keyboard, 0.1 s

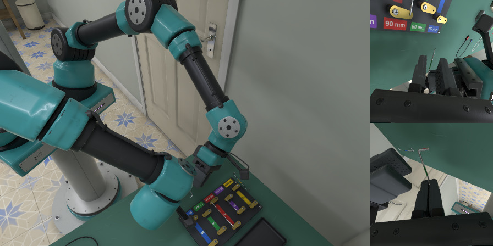R -13 581 343, 24 66 72, -68 64 -36, 1. L 43 576 331, -48 72 -50, -47 -69 -55, 18. Camera 657, 1 71 70, 100 -1 0

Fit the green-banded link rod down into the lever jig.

R> w1 i1 l1 x1
